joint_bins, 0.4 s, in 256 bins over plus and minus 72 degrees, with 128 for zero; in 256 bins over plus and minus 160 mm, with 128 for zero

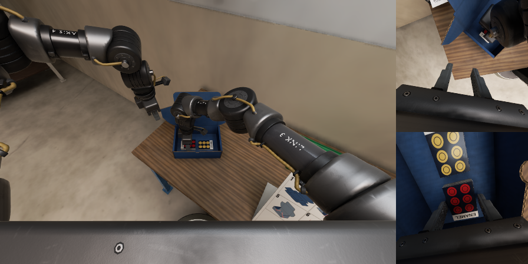R joints 77 -18 -120 45 -63 8 68, 540 52 31, 0 0 -100, -100 -1 0, 64. L joints 106 24 -112 104 -70 1 -75, 552 181 255, 17 0 -98, -89 -43 -16, 39. Torso joints 845. Base. Head 0 54. Camera 123 0 711, 59 0 -81, 0 -100 0

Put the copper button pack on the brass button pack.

138 134 138 145 120 125 135 149 128 128 128 128 128 128 128 91 128 128 128 128 128 128
